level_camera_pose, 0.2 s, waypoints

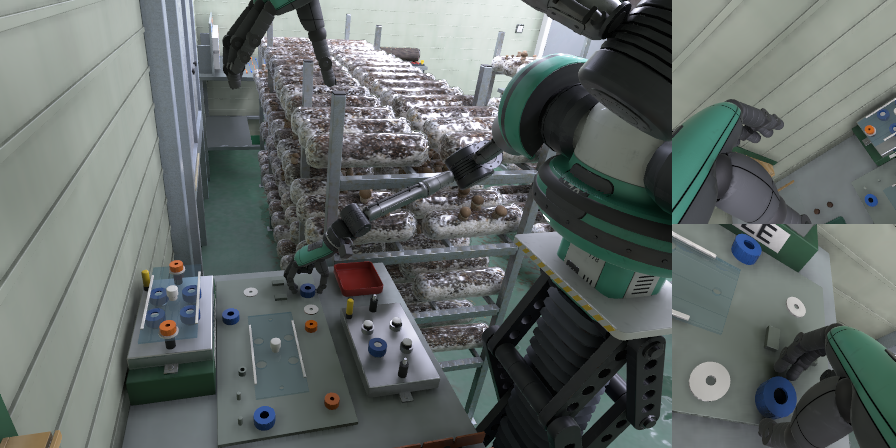R -29 694 913, -1 100 -2, -100 -1 5, 47, tips 15 16 124, 24 77 125, 6 78 125, -10 40 66, -22 39 60. L -58 115 578, 0 100 0, 98 0 22, 96, tips 15 12 123, 21 -106 124, 4 -106 125, -13 -107 122, -28 -104 102. Base. Camera 720, 3 48 87, 100 -6 0
R493674478499600498400499505047t500500500i500500500m500500500r500500500l500500500 L485529394500600500598500522096t500500500i500500500m500500500r500500500l500500500 B500500500

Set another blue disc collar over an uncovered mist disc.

R493673478500600499400500504037t500505500i499496500m500495500 L486529394500600500598500522096 B501500500
